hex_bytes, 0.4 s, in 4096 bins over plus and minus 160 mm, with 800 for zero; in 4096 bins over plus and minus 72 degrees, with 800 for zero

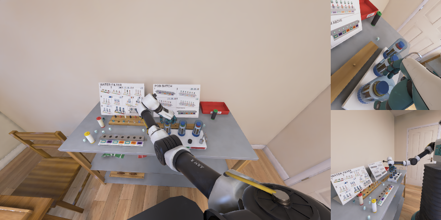R 15 568 543, 0 100 0, 100 0 3, 60, tips 15 9 124, 24 84 125, 6 84 126, -10 40 66, -21 39 60. Base. Head -22 40. Camera 723, 0 64 76, 100 0 0

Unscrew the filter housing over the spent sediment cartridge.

8077F980D8007FF7F47BA80083D8028037BA7FE8007B57F3800800800800800800800800800800800
